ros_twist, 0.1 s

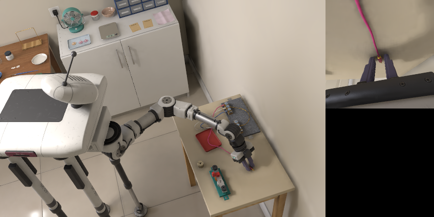R 874 66 15, 38 -32 -87, 65 76 1, 22. Base. Camera 810 -920 1623, -20 64 -75, 98 12 -16

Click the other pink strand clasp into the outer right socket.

twist: {linear: {x: 0.000, y: 0.000, z: 0.000}, angular: {x: 0.00, y: 0.00, z: 0.00}}
gripper: {position: 0.000}
cmd_vel: {linear: {x: 0.000, y: 0.000}, angular: {z: 0.00}}
